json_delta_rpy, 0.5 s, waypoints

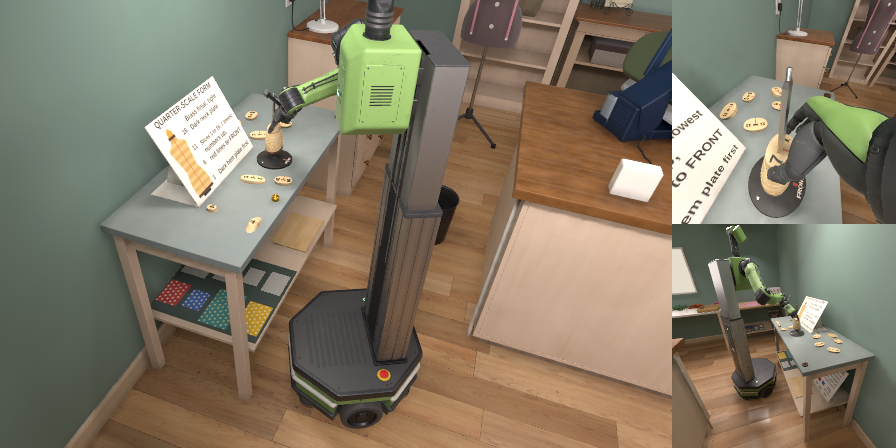R 278 -456 927, 42 -21 -88, -44 -90 0, 40, tips 15 8 124, 15 81 125, 6 45 63, -11 43 56. Base. Camera 342 1166 1811, -15 -76 -64, -99 14 6

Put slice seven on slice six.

{"arm": {"position": {"x": -0.4, "y": 0.0, "z": -0.4}, "rotation": {"roll": -0.1, "pitch": 0.0, "yaw": 0.0}, "grip": 0.44, "thumb": {"thumb_x": -0.1, "thumb_y": -2.4, "thumb_z": 0.0}, "index": {"index_x": -0.2, "index_y": 2.4, "index_z": 0.1}, "middle": {"middle_x": 0.0, "middle_y": 0.0, "middle_z": -0.1}, "ring": {"ring_x": 0.0, "ring_y": 0.0, "ring_z": -0.1}}}
